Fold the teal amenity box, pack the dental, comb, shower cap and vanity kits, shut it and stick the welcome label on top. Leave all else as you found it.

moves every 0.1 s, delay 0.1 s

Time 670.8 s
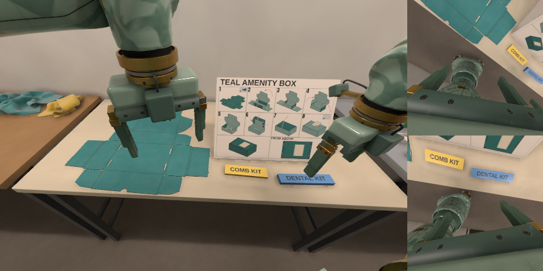C542 R573570304501600500594499535110e622493257 L484551301500600500594500535110e419503270 E480542

hold
R500497499 L500497499
R500490499e504495499 L501490498e503484493
R501482498501500500500e506489500 L501481498501500500500e505471488
R501475498e506483500 L501474498e506466486
R500473499e504482500 L500473498e506470488
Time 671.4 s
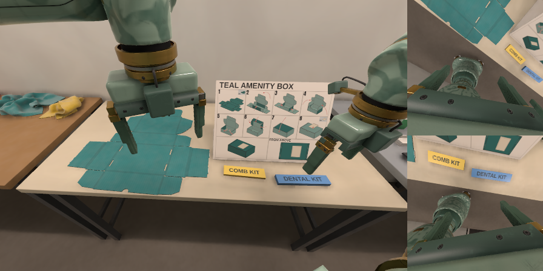C542 R572569306501600501594499535110e622495258 L484550303500600501594500534110e420502270 E480542

R500478500e503482501 L499478500e505475491
R500481500e503482502 L500481501e505477492
R500481500e502481503 L500481500e505477493
R500480500e502481503 L500480500e505477493
R499483500e502482504 L499484501e504479494
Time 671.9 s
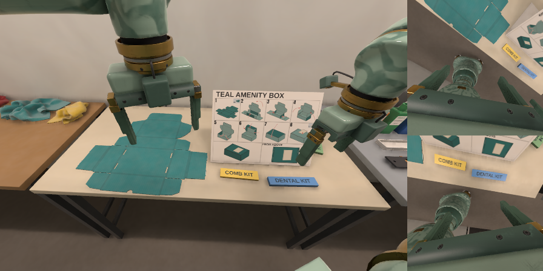C542 R571569311501600500594499535110e622497264 L482550308500600501594500534110e420499270 E480542

R499491501499500500500e502487506 L499492501499500500500e503486497
hold
hold
hold
hold
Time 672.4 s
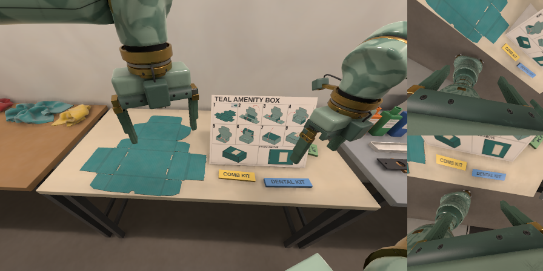C542 R570571313501600499594499535110e622497268 L481552311500600499594500534110e421498270 E480542

hold
E510503
E534511
E560519
E575524
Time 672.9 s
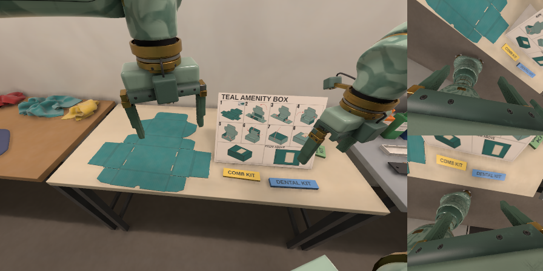C544 R576571308501600499596499528110e624496259 L487552312500600500596500527110e424498276 E484544

E567521
hold
hold
hold
hold
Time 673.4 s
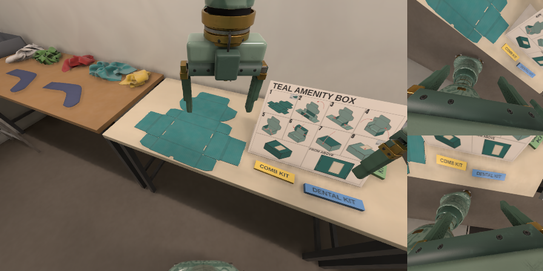C549 R594569287501600499600499501110e628495227 L509550314500600500600500501110e439496296 E500549

hold
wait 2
B500501499
B501506495
B504515490
B506524483
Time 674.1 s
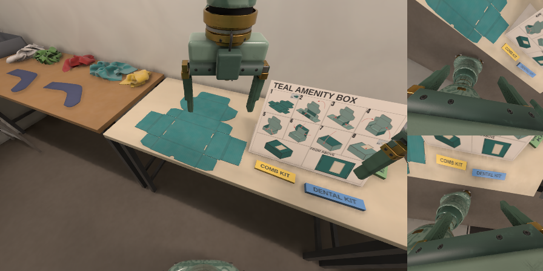C549 R594569287501600499600499501110e628495227 L509550314500600500600500501110e439496296 E500549

B508532477
B510540471
B512547466
L499500500 B513553461
B515558458
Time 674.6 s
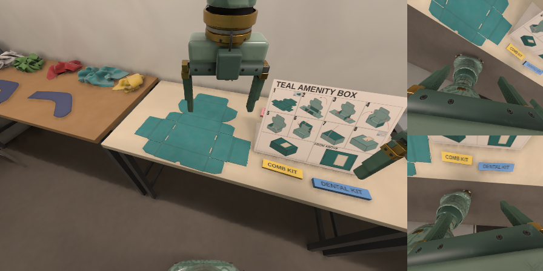C549 R594569287501600499600499501110e630495228 L509550314500600500600500501110e440496295 E500549

B517563455
B518566453
B518567451
B518568450
B518568451
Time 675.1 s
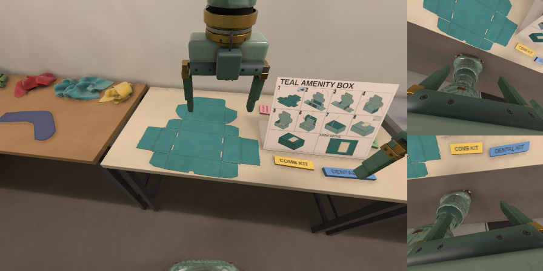C549 R594569287501600499600499501110e631495228 L509550314500600500600500501110e442496294 E500549

B518566452
B517563454
B515559458
B514554461
B512548465
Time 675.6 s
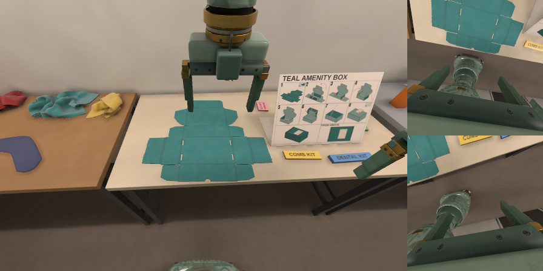C549 R594569287501600499600499501110e631495228 L509550314500600500600500501110e441496295 E500549

B510541470
B508534476
B506526482
B504517488
B502508494
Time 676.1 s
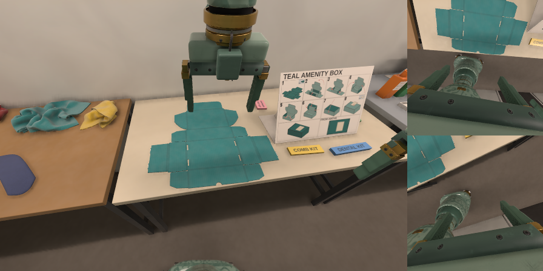C549 R594569287501600499600499501110e629495227 L510550314500600500600500501110e440496296 E500549

hold
hold
hold
hold
hold
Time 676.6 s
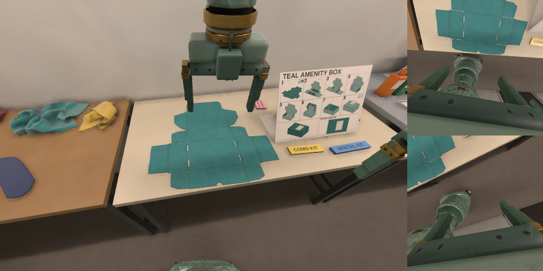C549 R594569287501600499600499501110e628495227 L509550314500600500600500501110e439496296 E500549

hold
hold
R499500500
R496501501501502502500
R492501504502504506500e503505499
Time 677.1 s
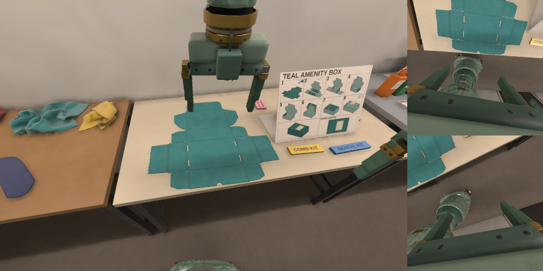C549 R593569287501600499600499501110e628495227 L509550314500600500600500501110e439496296 E500549

R487502506503506509500e504506500
R481501509503509513500e506509500
R476500511504512516500e507513500
R472498515504514520500e508516500
R468495518504517523500e510519501
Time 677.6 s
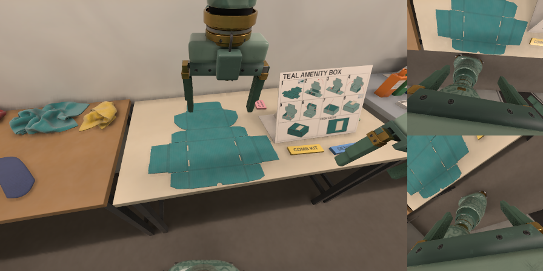C549 R584570292479598507596522485110e630499227 L509550314500600500600500501110e439496296 E500549

R465490521503520527500e510522502
R463485524501522531500e511525502
R462478528499525535500e511528504
R465471532496528539500e510530505
R470465536493529543500e509531507
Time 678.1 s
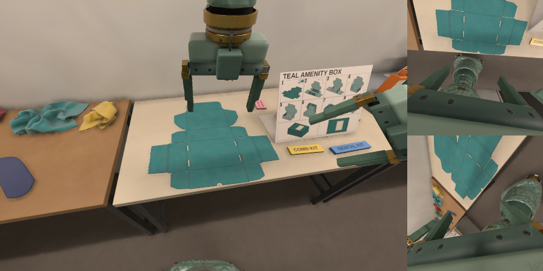C549 R565562305438574526558566452110e635511229 L509550314500600500600500501110e439496296 E500549

R476461539489530546500
R485458543485530549500
R495458546481530552500
R504463547477529554500
R513470549473528557500
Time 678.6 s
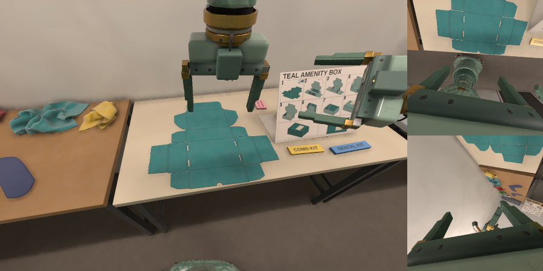C549 R556542327419518556462556426110e639529234 L509550314500600500600500501110e439496296 E500549

R520482550469527558500
R524497549466525558500
R523512547464523558500e491538528
R519529543462522558500e488536530
R513542536460521556500e485534530
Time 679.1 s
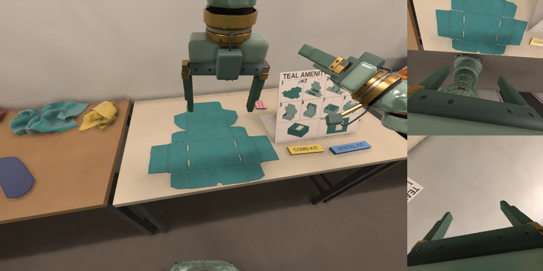C549 R566539352452493588428445457110e638548246 L509550314500600500600500501110e439496296 E500549

R506553528459520553500e484530529
R499557520460520548500e483522529
R496556513462520543500e484514528
R495551506465521539500e486508525
R494546501468522534500e487504524
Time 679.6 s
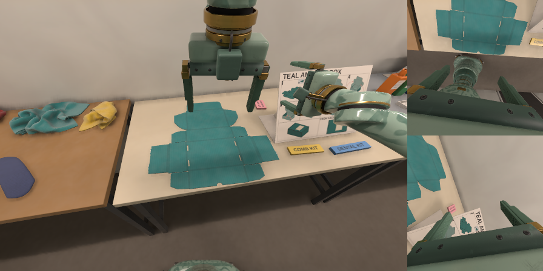C549 R568567364479531593504406533110e629561261 L509550314500600500600500501110e439496296 E500549

R493541498470523530500e487500524
R493536494473523526500e486498523
R493532491475524522500e488496521
R494528489477524518500e488494521
R495523488479523514500e488493520
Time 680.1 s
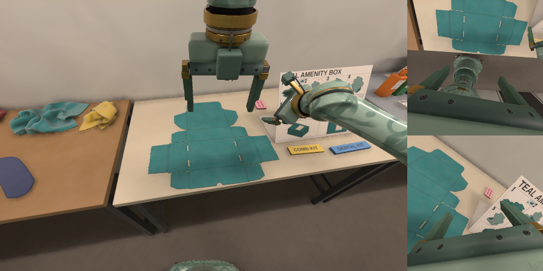C549 R565587362491567573564448556110e623562273 L509550314500600500600500501110e439496296 E500549

R495518488481522511500e488493519
R496515487483522508500e488492518
R498512487485521506500e489492516
R499508488487519504500e490492514
R499506490489517502500e490492513
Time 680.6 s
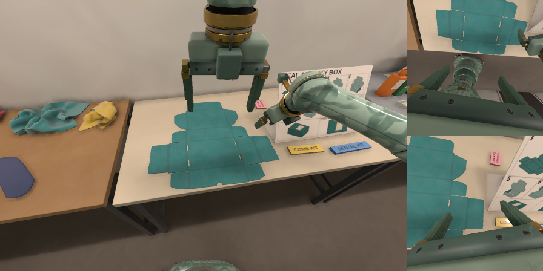C549 R563596356504586550591476535110e617558282 L509550314500600500600500501110e439496296 E500549

R500504491492515501500
R500502492493513500500
R500501493494511499500
R500500494496509499500
R501500495497507499500
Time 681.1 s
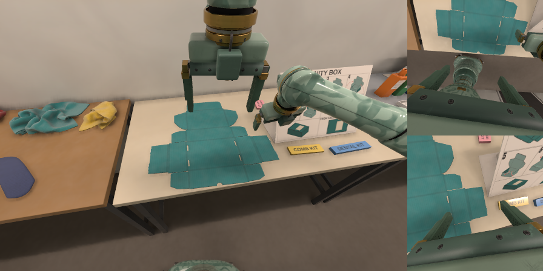C549 R563598352514592536597480514110e612555287 L509550314500600500600500501110e439496296 E500549

R501500496498505500500
R500500498499503500500
hold
hold
hold
hold
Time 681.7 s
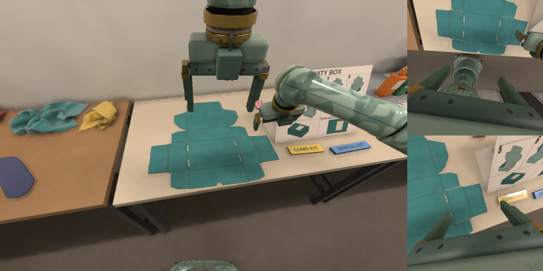C549 R563598350517593533598480508110e611553289 L509550314500600500600500501110e439496296 E500549

L502501498499499499500
L505502496497498497500
L509503494495496494500e497507504
L512504492492494491500e495509505
L516504489489491488500e494511506
L521503486486488486500e492516508
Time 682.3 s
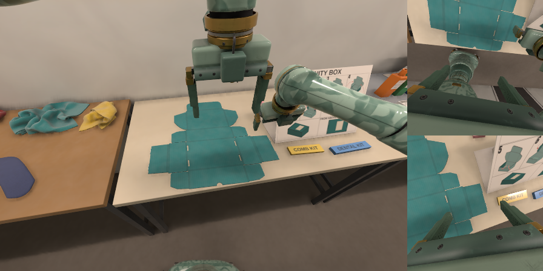C549 R563598350517593533598480508110e611553289 L513551312508599493599492507110e438499298 E500549

L525500484483486484500e492521510
L528496483479483482500e489524510
L530489484474479480500e486528510
L531482487469476479500e486531510
L530474492464474479500e486533509
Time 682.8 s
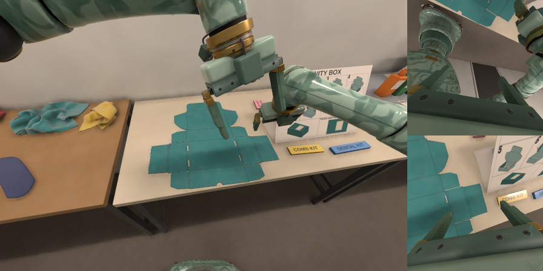C549 R563598351517593533598480508110e611554289 L527550304543584468587472541110e434510303 E500549

L528465500458472480500e484536507
L524457512452469480500e485538506
L517453525446468481500e482539503
L507453541440469482500e483542501
L496456559434470482500e483544499
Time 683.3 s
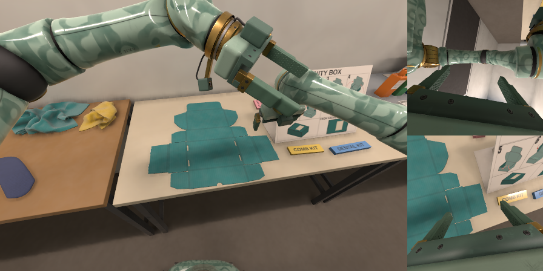C549 R563598350517593533598480508110e611554289 L541531308587527458542505591110e426527306 E500549

L484466575429471481500e483545496
L471481586426473480500
L457501594422475478500
L446526595421477477500
L438551590420478475500
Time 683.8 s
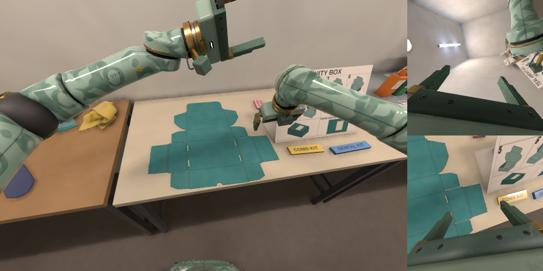C549 R563597350517593533598480508110e611553289 L529517348594471516523592532110e417549303 E500549

L435571577422478474500
L435586560426478475500
L438593542432477477500e489530482
L444594525438476481500
L451588510445476486500
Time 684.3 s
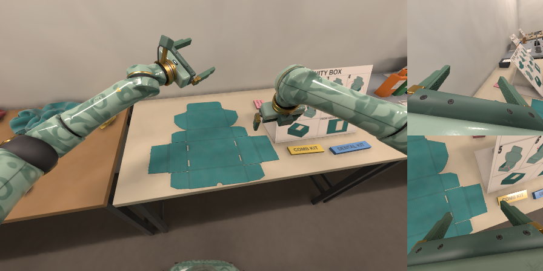C549 R563597350517593533598480508110e611553289 L496556385565504576568541439110e409567294 E500549

L458578499452477491500e500516492
L463567492459479495500e504512495
L468556488464481499500e506507498
L472546485469483503500e508503502
L474539482473485506500e509503503
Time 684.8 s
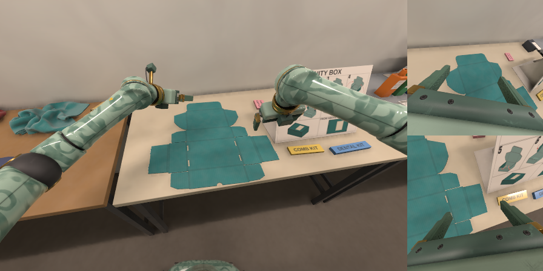C549 R563598350517593533598480508110e611554289 L474595385539560570592482464110e409575290 E500549

L476531482476487507500e509502504
L478524481479488507500e509500504
L479519481481489508500e509500504
L481516482483491508500e509500504
L484513484485493507500e508500504
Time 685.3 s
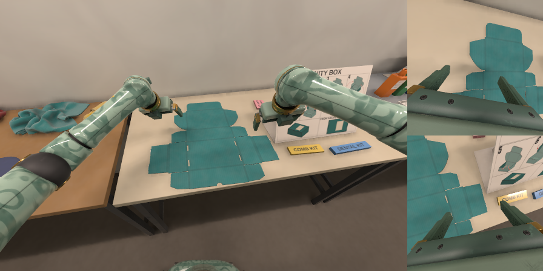C549 R563598350517593533598480508110e611554289 L461611375516588545599484495110e412576291 E500549

L485509486488493507500e507500503
L487506487490494506500e506500502
L489505488491496505500e505500502
L491504491493497504500e504500502
L493502494495498504500e503500501
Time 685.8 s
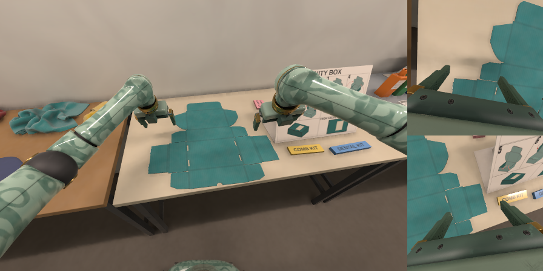C549 R563597350517593533598480508110e611553289 L453616367502597526600496509110e415577292 E500549

L496501496497498503500
L498500497
hold
hold
R498514517500500500463 L500502500500500500463
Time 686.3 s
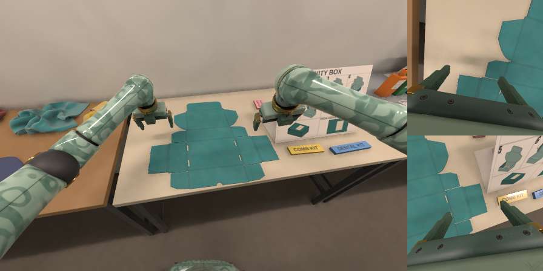C549 R563597350517593533598480508110e611553289 L451617365498598521599500512110e416576293 E500549

R496529535500500500460 L500505500500500500460
R495536542500500500460 L500507500500500500460
R494535542500500500460 L500506500500500500460
R494535541501500500460 L500505499500500500460
R495532538501500500470 L500505499500500500468
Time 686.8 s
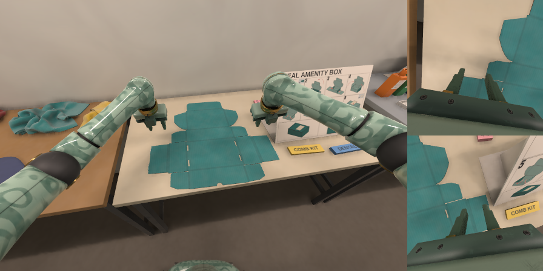C549 R562611367517593532598479508030e599561295 L451619365497598521599500512032e417577292 E500549

R497520524
hold
hold
R500500499
hold
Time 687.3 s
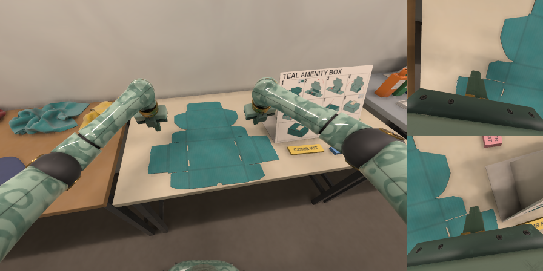C549 R560620378517593532597479508000e589564299 L451620365497598521599500512000e417578292 E500549

hold
hold
hold
hold
R503511499500499500500 L498513494
R505522498 L496525488500499500500
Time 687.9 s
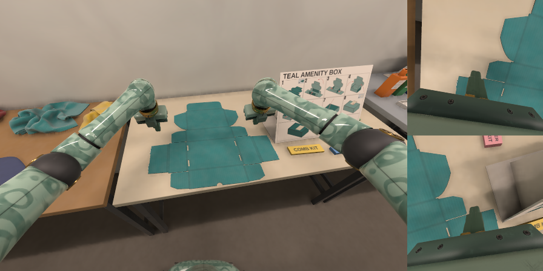C549 R560620378517593533597479508000e589564298 L451621365498598521599500512000e417578292 E500549

R503526497500499500500 L497529491
R500524498 L499525497500499500500
R500520500 L500520499
R500517500 L500516499
R500514499 L500514499
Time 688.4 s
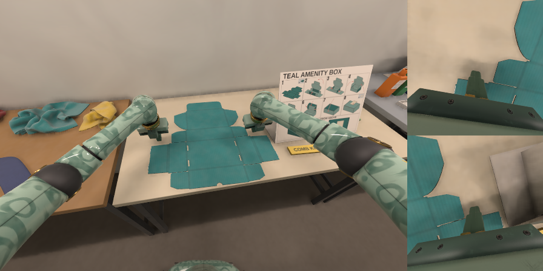C549 R561633377517593533597479510000e587569297 L450634362497598520599500513000e416583288 E500549

R500513499 L500513499
R500508499 L500507500
L500505500
hold
hold
R500504495 L501503496
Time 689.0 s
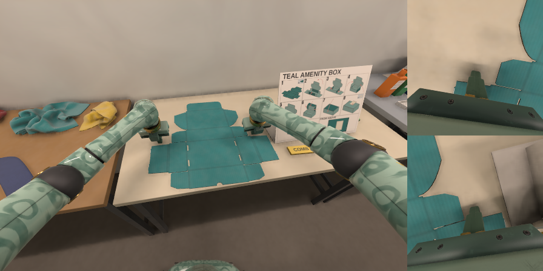C549 R562636378517593533597479509000e586571297 L450638362497598521599500513000e417584288 E500549

R501502490e512499495 L501502491
R502502479499502500500 L501502485499502500500
R503502469500503500500 L501502482499504500500
R504501466500504500500 L501502482499505500500
R504501467499505500500 L501502483499505500500
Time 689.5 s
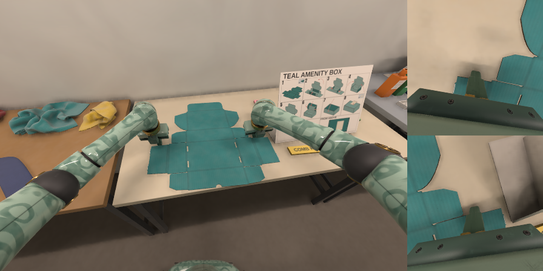C549 R562636370517593534598480507000e593571293 L451637358498598521599500511000e414586284 E500549

R503501467499505500500 L500502484499504500500
R502501467499504500500 L501502483499504500500
R502501467499504499500 L501502482499504500500
R502501469499504499500 L501502483499504500500
R502501477499503500500 L501502488499503500500
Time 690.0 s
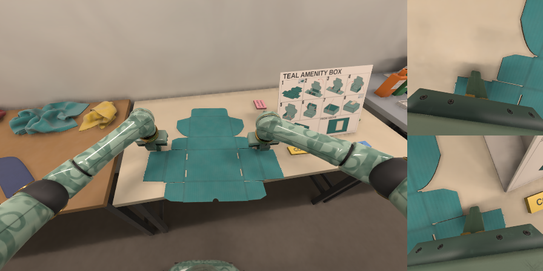C549 R563636353520593532598480499000e603573286 L451637350499598522600500503000e409588280 E500549

R502501486499502500500 L500503492498502500500
R500501493
R500501497
hold
L500502497
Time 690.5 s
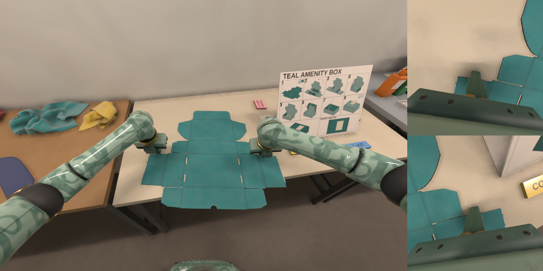C549 R564636347521593531598480496000e607573283 L451637347500598521600500499000e407588278 E500549

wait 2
R496482498503487498510 L513486493496500500517
R489465495507474496517e517484494 L528472488493500500531
R478469484510469495500e516488491 L543475481492500501500
R467487471510469495509e511500489 L552491473491500501516
R461496464509469495500 L556499469492501500500
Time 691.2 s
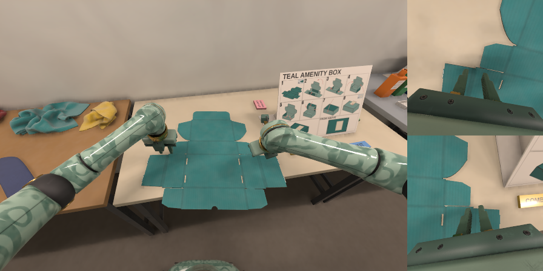C549 R557626342512588546592473528026e612570281 L465630341500599512600500499044e413587283 E500549

R460498461509469495508 L555501470492501500510
R460498460509469495500 L550509473493500500500
R461499460509468495509 L542519478495500500500
R463501459509468496500 L524521488497500500500
R466502456509469496508e502506493 L509516496
